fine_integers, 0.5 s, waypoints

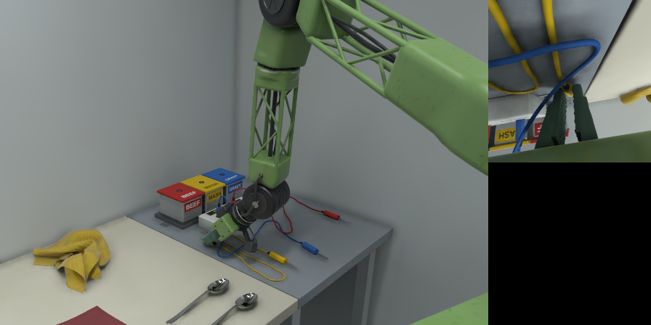R 940 100 12, 62 33 -71, -48 88 -1, 12. Base. Camera -143 628 662, 81 -48 -34, -50 -87 3
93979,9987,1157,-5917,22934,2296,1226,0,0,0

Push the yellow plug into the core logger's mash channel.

95293,7246,13540,-11095,20433,-236,0,9,25,0
